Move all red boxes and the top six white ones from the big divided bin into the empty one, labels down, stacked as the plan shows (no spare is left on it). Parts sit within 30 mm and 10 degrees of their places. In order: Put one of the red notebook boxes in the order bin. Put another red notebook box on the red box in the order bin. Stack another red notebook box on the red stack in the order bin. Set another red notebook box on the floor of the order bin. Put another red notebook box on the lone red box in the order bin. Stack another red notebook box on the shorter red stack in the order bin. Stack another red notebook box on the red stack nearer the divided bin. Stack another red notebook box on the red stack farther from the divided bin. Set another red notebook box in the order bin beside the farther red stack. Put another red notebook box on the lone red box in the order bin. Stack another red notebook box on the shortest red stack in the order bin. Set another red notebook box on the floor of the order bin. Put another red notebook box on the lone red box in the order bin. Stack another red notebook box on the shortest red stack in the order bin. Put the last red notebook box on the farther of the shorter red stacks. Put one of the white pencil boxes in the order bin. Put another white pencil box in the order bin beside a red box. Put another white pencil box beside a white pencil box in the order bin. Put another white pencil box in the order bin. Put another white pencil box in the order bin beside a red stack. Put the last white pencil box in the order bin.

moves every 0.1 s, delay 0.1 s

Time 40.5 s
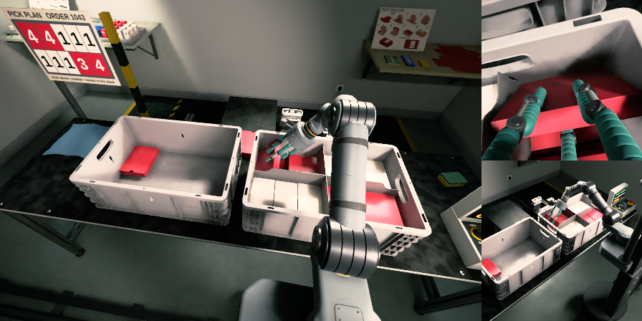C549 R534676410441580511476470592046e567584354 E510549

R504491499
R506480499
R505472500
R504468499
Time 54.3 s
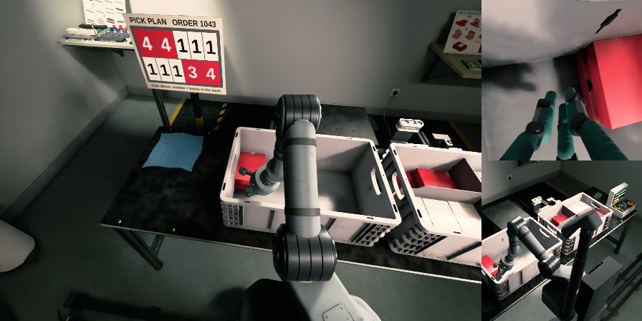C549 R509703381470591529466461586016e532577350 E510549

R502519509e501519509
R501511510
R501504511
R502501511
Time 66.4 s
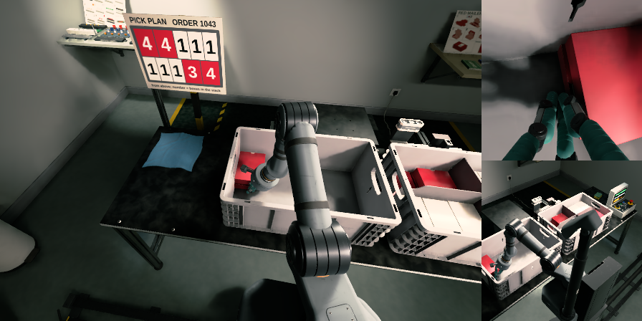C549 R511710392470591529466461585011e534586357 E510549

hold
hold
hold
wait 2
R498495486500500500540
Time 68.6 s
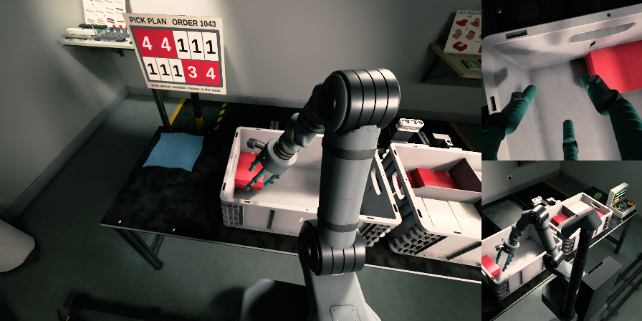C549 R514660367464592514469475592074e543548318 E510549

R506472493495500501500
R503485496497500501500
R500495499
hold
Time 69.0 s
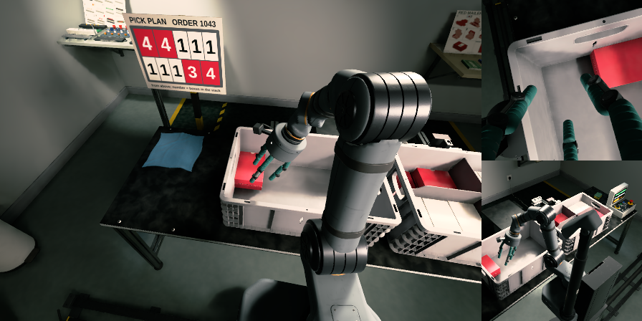C549 R517647364463593508471481594074e546545311 E510549

hold
hold
B500497500
B500493500
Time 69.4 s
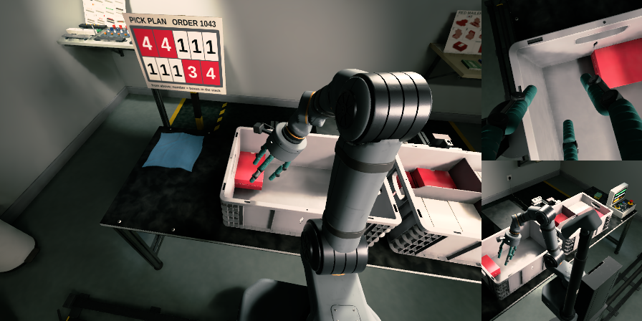C549 R516647364463593507471481594074e546545311 E510549

B500488500
B501483500
B501478500
B500473500
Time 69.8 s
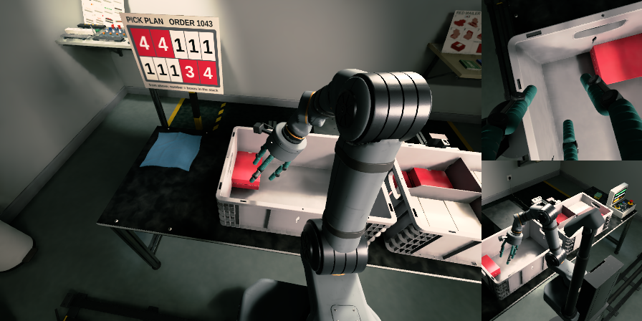C549 R517647364463593507471481594074e546545311 E510549

B501468500
B501464500
B501460500
B501456500
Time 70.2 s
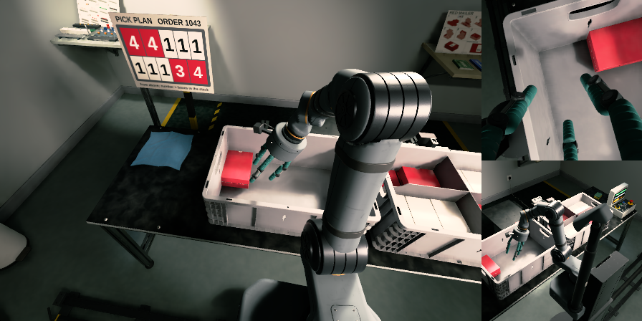C549 R517647364463593507471481594074e546545311 E510549

B501452500
B502448500
B502444500
B501441500
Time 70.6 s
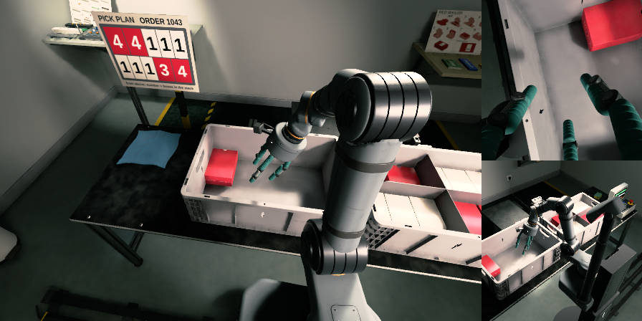C549 R517647364463593507471481594074e546545311 E510549

B501438500
B502436500
B502433500
B501431500
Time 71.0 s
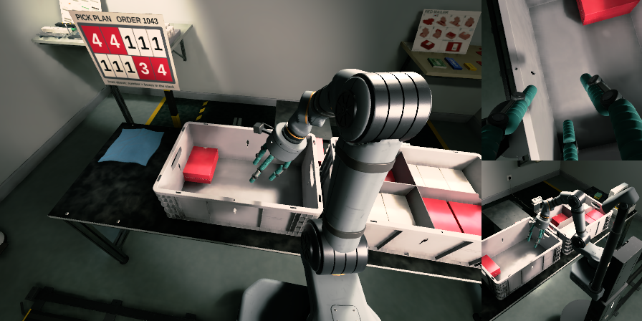C549 R517647364463592507471481594074e546545311 E510549

B502429500
B502427500
B502426500
B502426500
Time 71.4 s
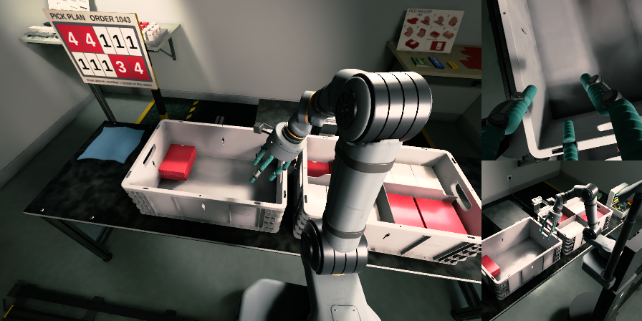C549 R517647364463592507471481594074e546545311 E510549

B502425500
B502424501
B502425501
B502425500
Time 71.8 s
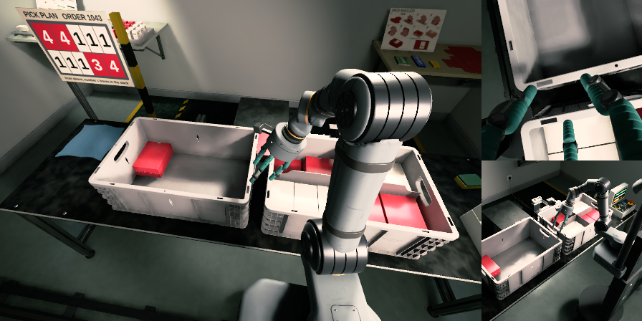C549 R517647364463592507471481594074e546545311 E510549

B501426500
B501427500
B502429500
B502431500
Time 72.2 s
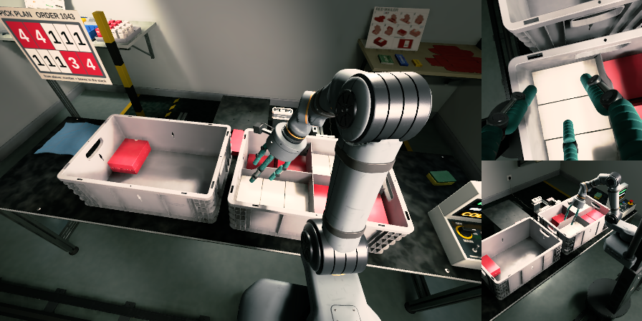C549 R516647364463592507471481594074e546545311 E510549

B502433500
B502435500
B501437500
B501440500
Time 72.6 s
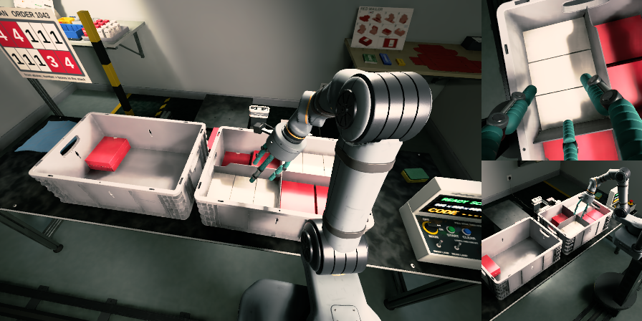C549 R516647364463592507471481594074e546545311 E510549

B502444500
B501447500
B501451500
B501455500
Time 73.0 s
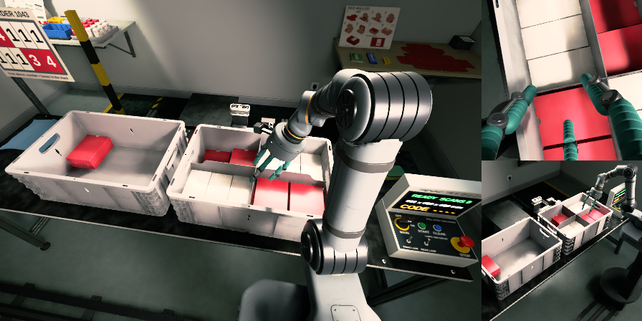C549 R516647364463592507471481594074e546545311 E510549

B501459500
B501463500
B501468500
B501472500
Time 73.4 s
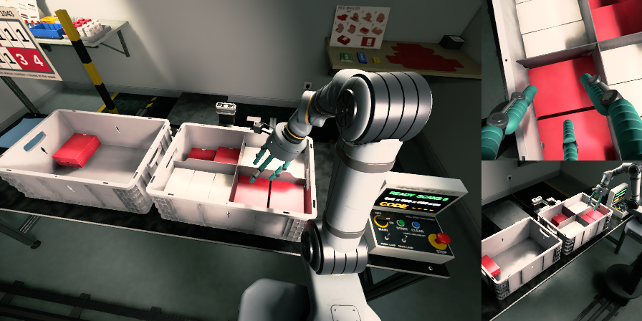C549 R516647364462592507471481594074e546545311 E510549

B500477500
B500482500
B501487500
B500492500
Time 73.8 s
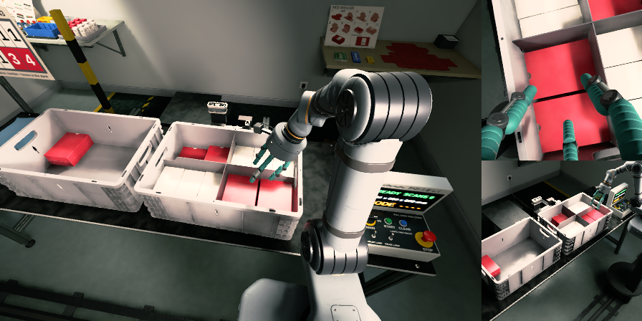C549 R516647364462592507471481594074e546545311 E510549

hold
hold
hold
hold
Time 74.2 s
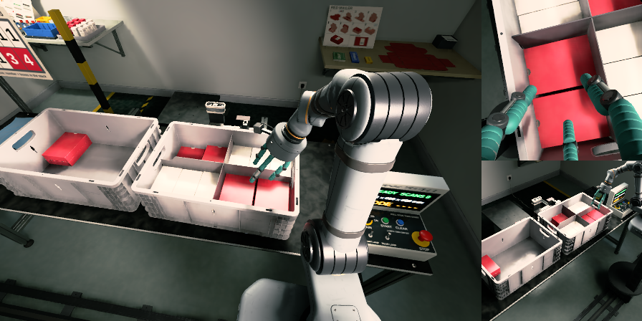C549 R516647364463592507471481594074e546545311 E510549

hold
hold
hold
hold
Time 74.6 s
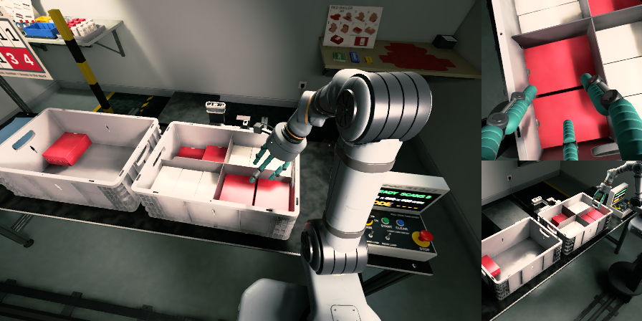C549 R516647364463592507471481594074e546545311 E510549

R501506500499500495500
R501513499498500489500
R500518499497500484500
R500520500497500482500
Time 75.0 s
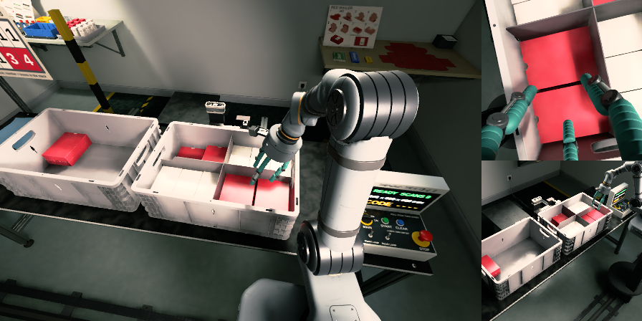C549 R517651364472596505469486594074e543545313 E510549

R501521500497500481500
R501521500498500481500
R501521500498500480500
R501521500498500480500
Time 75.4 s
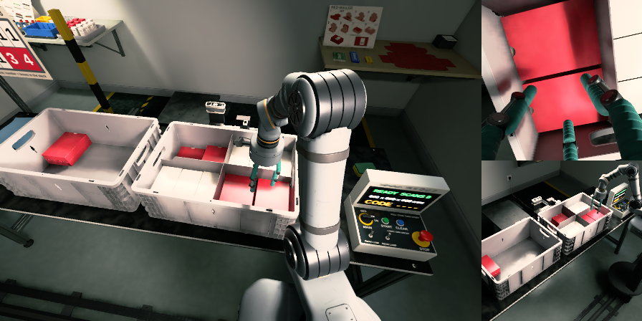C549 R518660364499600500467500594074e531548319 E510549

R501520499497500481500
R502520499497500482500
R502520500498500485500
R501521500499500489500
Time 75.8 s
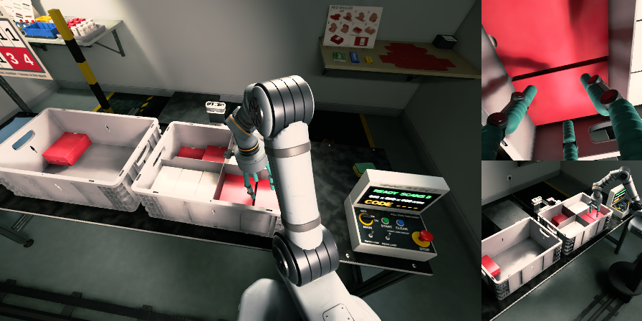C549 R518669363526596495469514594074e517555327 E510549

R500521500
R500519499
R500512499
R500504500
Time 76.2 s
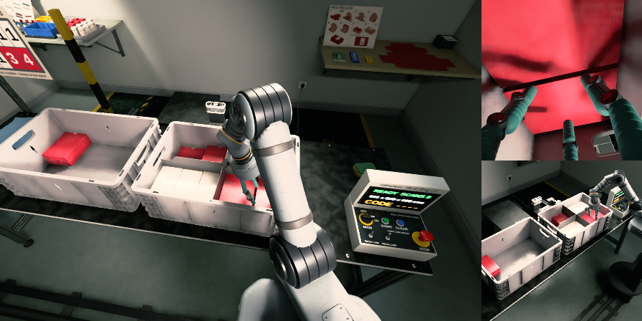C549 R519677363533594494470517594074e510562333 E510549

hold
hold
R501501500500500499500
R503504499
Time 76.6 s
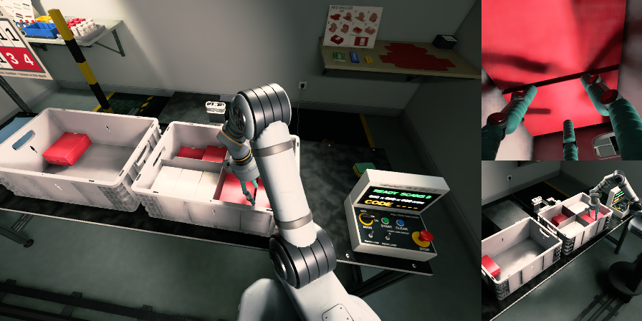C549 R519677363533594494470516594074e510562334 E510549

R504508499
R504507499
R503504500
R504502499
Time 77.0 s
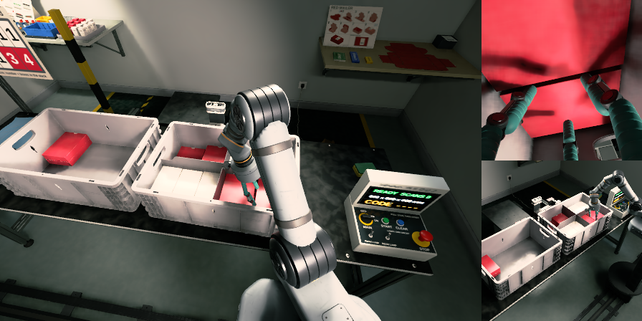C549 R520679363533594494470517594074e510564335 E510549

R505501499
R505500499
R503501500
R501501500
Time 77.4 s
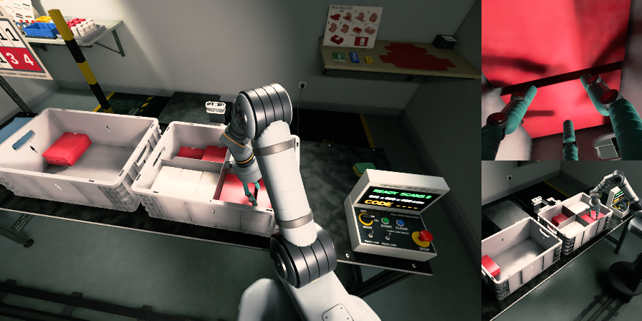C549 R521679363533594494470517594074e510563335 E510549

R498501501
R496501501
R495502501
R495502501
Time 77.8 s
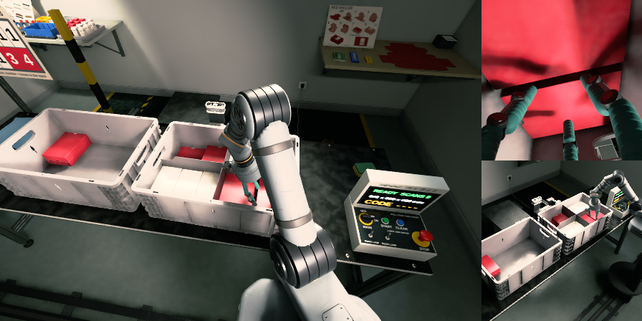C549 R520679363533594494470517594074e510563335 E510549

R495502501
R495502502
R494502502
R494502501
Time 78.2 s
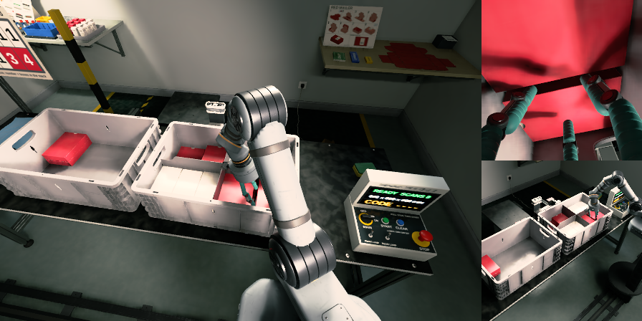C549 R518680364534594494470517594073e508564335 E510549

R495502501
hold
R497502501
hold
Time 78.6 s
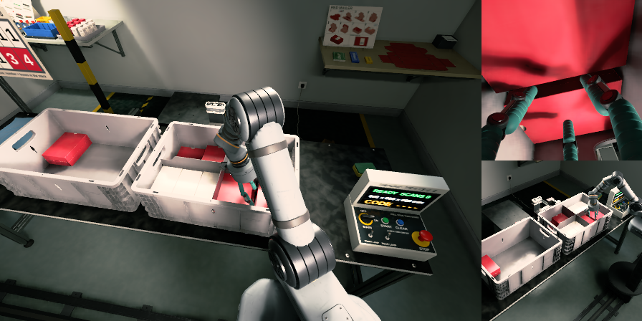C549 R517680364534594494470517594073e507565336 E510549

hold
R500506500501499509500
R502510500502499515500
R498507501502499512500
R491503502
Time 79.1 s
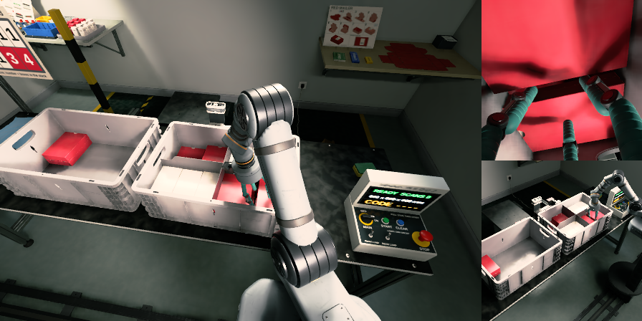C549 R517683364523597496468512594073e512563336 E510549

R489501502
hold
hold
R493498503502500505500
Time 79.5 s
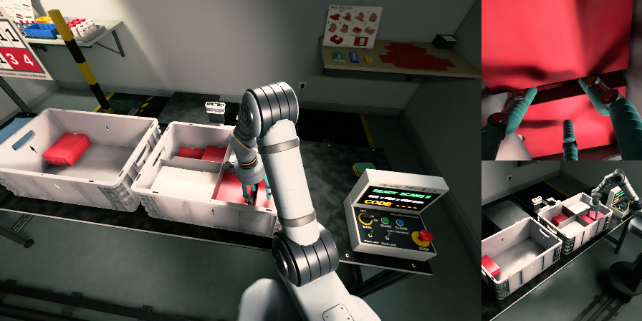C549 R516683364520598496468511594073e513563336 E510549

R493494503502500510500
R493492503502499511500
R494491503503499511500
R494491502503500510500
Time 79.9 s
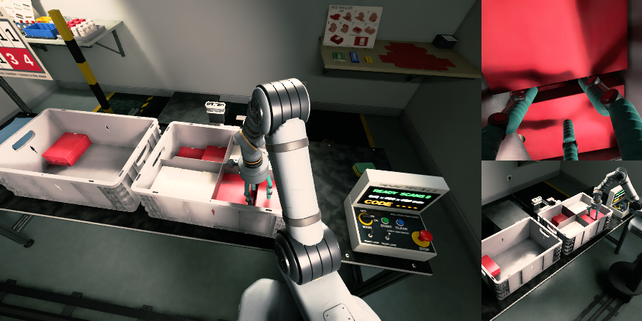C549 R516681364511599498467506594073e518560334 E510549

R494491503502500510500
R494491503502500511500
R493491503502501511500
R493491503502501510500
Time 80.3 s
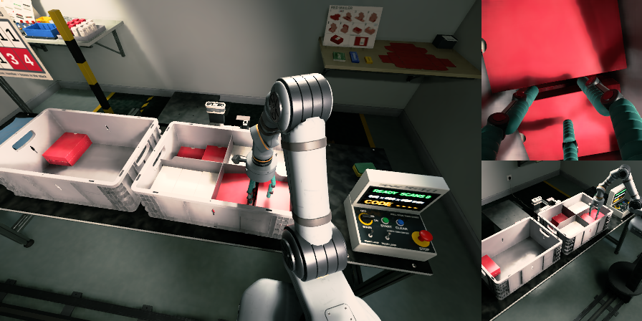C549 R516678364496600500466498594072e526556331 E510549

R492491503502501510500
R492492503502501511500
R492492503502500511500
R491493503502500510500
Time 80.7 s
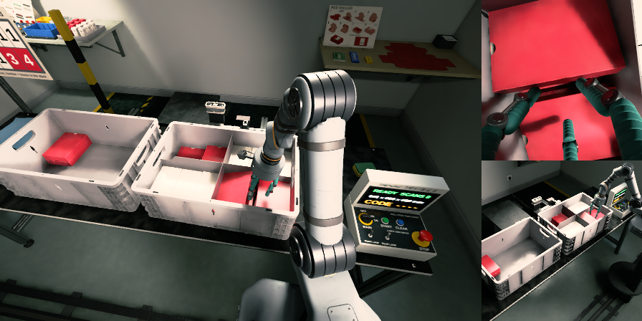C549 R514674364481598503467491594071e534553329 E510549

R490493502502501510500
R490492502502501510500
R489493502502501510500
R489494501501500510500
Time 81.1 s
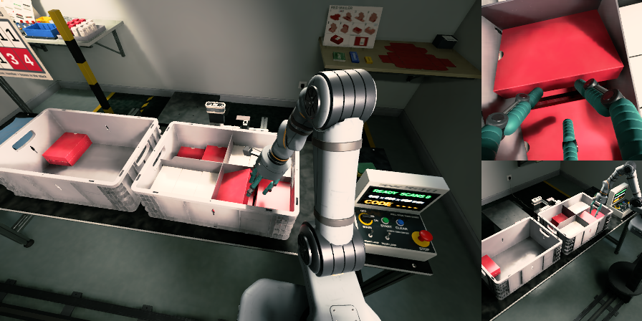C549 R512671365468594506469483594070e540552328 E510549

R488494502501500510500
R487494502501500511500
R486494501502500512500
R482494501502500515500
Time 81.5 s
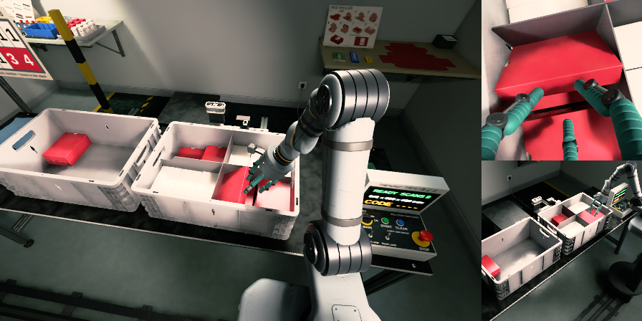C549 R509668366454589509472476593070e545553328 E510549

R476493502502500518500
R472494503503499520500
R473495504503499520500
R483494503502499516500
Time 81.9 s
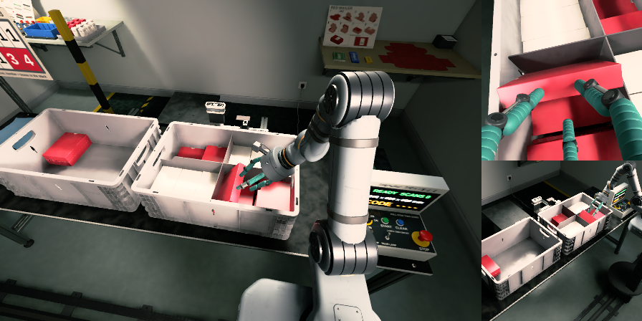C549 R501664367434574513480466592070e550556333 E510549

R494491501501500510500
R499493500500500505500
R500496499
hold
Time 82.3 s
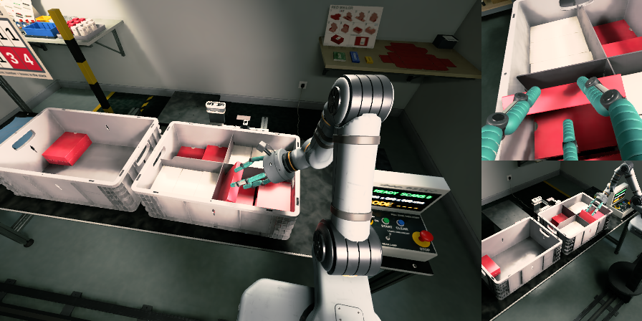C549 R498660367423562515486460591072e555559337 E510549

hold
R495506501499500493500
R492513502498500486500
R490518501497500482500
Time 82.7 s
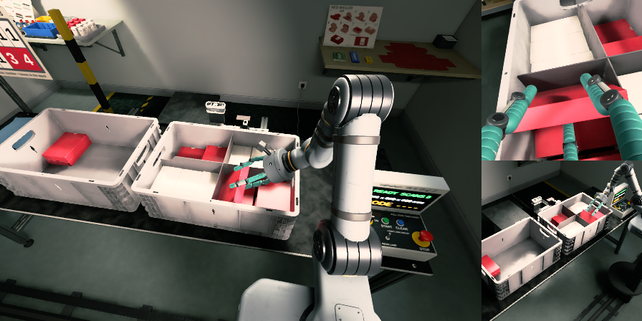C549 R498661367425565514484462591074e553558336 E510549

R493519502497500483500
R497512502499500489500
hold
hold
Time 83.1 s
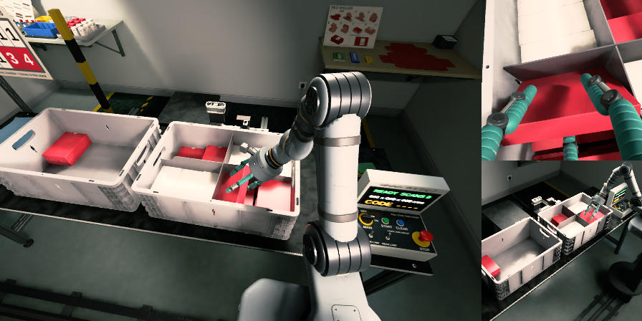C549 R495668368441580511476470592074e543557334 E510549

R500499500500501500460
R499500501500500500460
R499500500500500500460
R499500500500500500460
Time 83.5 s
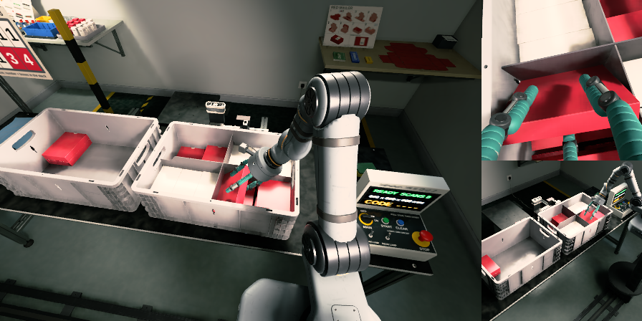C549 R495668368442580511476470592066e542556334 E510549

R500500500500500500460
R500500500500500500463
R501501500
hold
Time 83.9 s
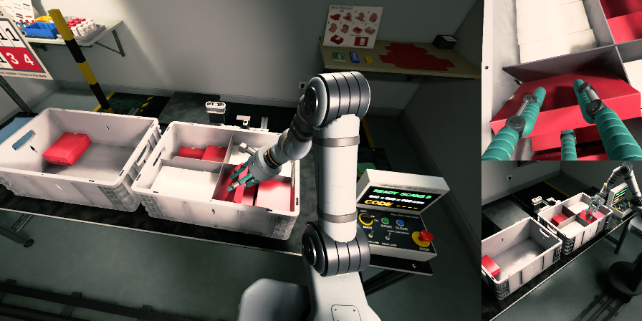C549 R495668368441580511477470592047e542556334 E510549

R501499500
R503491500
R505481500
R505473500
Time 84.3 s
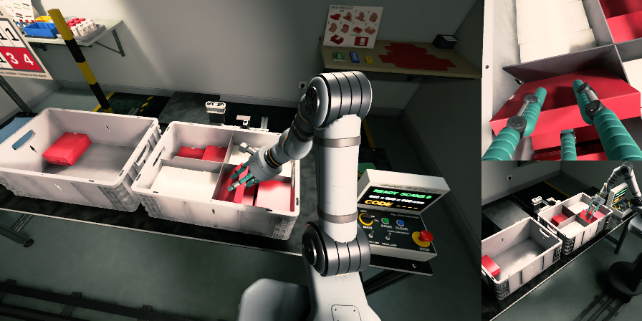C549 R495667368442580511477470593045e542555332 E510549

R504469500
R503462500
R502454501
R501448502501500501500
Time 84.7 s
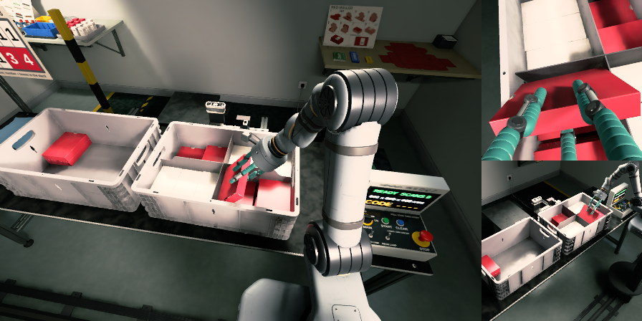C549 R497653367442581511476470593045e545549321 E510549

R500448507
R496461523
R491476541
R486491552500499501500
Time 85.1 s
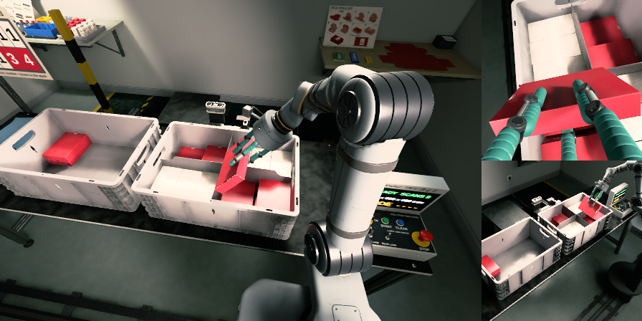C549 R498633372442581512476470592045e546545313 E510549

R485498554
R484500553501500501500
R485500553502500501500
R486501552
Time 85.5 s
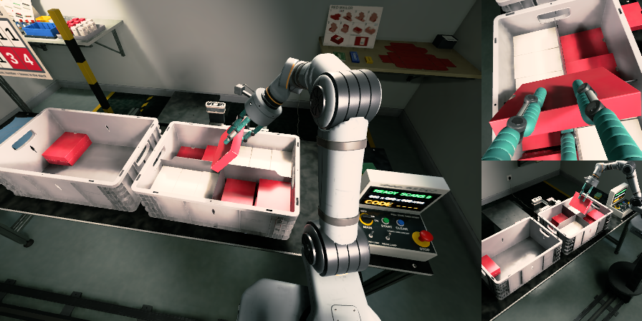C549 R492631394442581509474472592045e542555331 E510549

R486501549
R489500540
R491500530502500501500
R495499518
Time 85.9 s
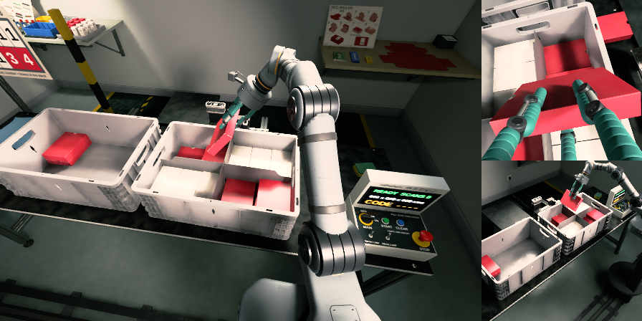C549 R487632413442581509474471592045e538571348 E510549

hold
hold
R500499499500500501500
hold
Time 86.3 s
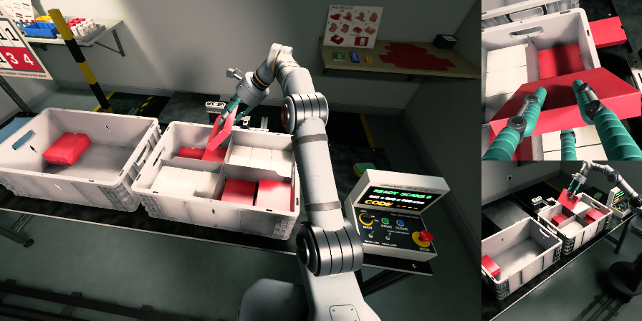C549 R486632418442581510474470592045e537578353 E510549

hold
B500503500
R500499500 B500507500
B500513500
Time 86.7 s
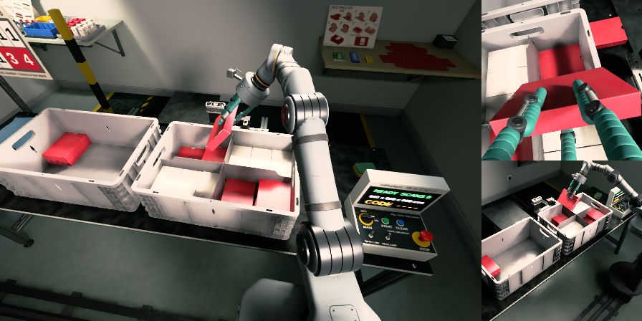C549 R486632418441580510474470592045e537578353 E510549

B500518500
B499524500
B499529500
B500534500
